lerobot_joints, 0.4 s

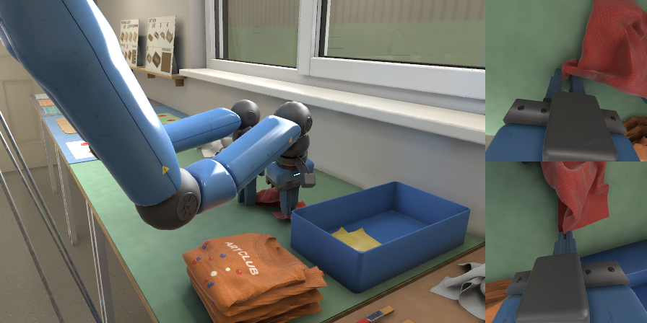R joints -15 20 89 7 -99 -69, 565 -61 824, 14 17 -98, 99 -10 12, 3. L joints -14 21 83 2 -103 17, 549 92 794, 0 -3 -100, 5 -100 3, 21. Torso joints 638. Base. Camera 41 -688 1209, 51 80 -32, 84 -54 0
{"right_j1.pos": -14.5, "right_j2.pos": 19.8, "right_j3.pos": 89.4, "right_j4.pos": 7.4, "right_j5.pos": -99.1, "right_j6.pos": -68.7, "right_grip.pos": 3, "left_j1.pos": -13.9, "left_j2.pos": 21.1, "left_j3.pos": 82.8, "left_j4.pos": 2.0, "left_j5.pos": -103.3, "left_j6.pos": 17.2, "left_grip.pos": 22, "t1.pos": 637.8, "forward.pos": 0.0, "left.pos": 0.0, "turn_left.pos": 0.0}

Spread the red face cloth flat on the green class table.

{"right_j1.pos": -14.5, "right_j2.pos": 19.9, "right_j3.pos": 89.2, "right_j4.pos": 7.4, "right_j5.pos": -99.0, "right_j6.pos": -68.8, "right_grip.pos": 2, "left_j1.pos": -13.9, "left_j2.pos": 21.1, "left_j3.pos": 82.2, "left_j4.pos": 2.0, "left_j5.pos": -102.8, "left_j6.pos": 17.1, "left_grip.pos": 12, "t1.pos": 637.7, "forward.pos": -0.1, "left.pos": 0.0, "turn_left.pos": 0.0}
